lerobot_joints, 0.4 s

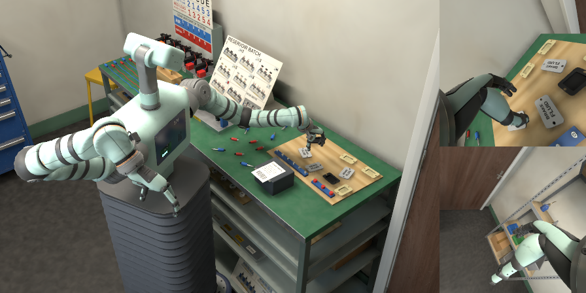R joints 44 127 -11 98 150 -94 41, 356 -433 503, 0 0 -100, 100 0 0, 81, tips 13 -10 103, 18 89 104, 3 90 105. L joints 22 42 0 105 61 -136 116, 463 449 107, -1 0 -100, -48 -88 1, 49, tips 13 -9 105, 21 -70 105, 6 -70 105. Torso joints 310. Base. Camera 899 -1059 1284, -40 69 -60, 88 48 -4
{"right_j1.pos": 43.6, "right_j2.pos": 126.7, "right_j3.pos": -10.6, "right_j4.pos": 98.0, "right_j5.pos": 149.9, "right_j6.pos": -93.8, "right_j7.pos": 41.0, "right_grip.pos": 100, "right_thumb_x.pos": 12.6, "right_thumb_y.pos": -10.4, "right_thumb_z.pos": 103.3, "right_index_x.pos": 17.8, "right_index_y.pos": 89.0, "right_index_z.pos": 104.3, "right_middle_x.pos": 3.4, "right_middle_y.pos": 89.6, "right_middle_z.pos": 105.3, "left_j1.pos": 21.7, "left_j2.pos": 42.3, "left_j3.pos": -0.2, "left_j4.pos": 105.5, "left_j5.pos": 60.9, "left_j6.pos": -136.2, "left_j7.pos": 115.7, "left_grip.pos": 61, "left_thumb_x.pos": 12.7, "left_thumb_y.pos": -8.7, "left_thumb_z.pos": 104.6, "left_index_x.pos": 20.5, "left_index_y.pos": -70.5, "left_index_z.pos": 105.3, "left_middle_x.pos": 5.7, "left_middle_y.pos": -70.4, "left_middle_z.pos": 105.0, "t1.pos": 309.9, "forward.pos": 0.0, "left.pos": 0.0, "turn_left.pos": 0.0}

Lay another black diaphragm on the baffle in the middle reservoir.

{"right_j1.pos": 43.8, "right_j2.pos": 126.8, "right_j3.pos": -10.8, "right_j4.pos": 98.0, "right_j5.pos": 150.1, "right_j6.pos": -93.8, "right_j7.pos": 40.9, "right_grip.pos": 100, "right_thumb_x.pos": 12.6, "right_thumb_y.pos": -10.3, "right_thumb_z.pos": 103.3, "right_index_x.pos": 17.8, "right_index_y.pos": 89.0, "right_index_z.pos": 104.3, "right_middle_x.pos": 3.4, "right_middle_y.pos": 89.6, "right_middle_z.pos": 105.3, "left_j1.pos": 34.2, "left_j2.pos": 37.1, "left_j3.pos": -12.6, "left_j4.pos": 87.3, "left_j5.pos": 48.6, "left_j6.pos": -121.9, "left_j7.pos": 112.6, "left_grip.pos": 61, "left_thumb_x.pos": 12.7, "left_thumb_y.pos": -8.0, "left_thumb_z.pos": 104.6, "left_index_x.pos": 20.5, "left_index_y.pos": -70.7, "left_index_z.pos": 105.3, "left_middle_x.pos": 5.7, "left_middle_y.pos": -70.2, "left_middle_z.pos": 105.0, "t1.pos": 309.9, "forward.pos": -0.2, "left.pos": 0.1, "turn_left.pos": 0.0}
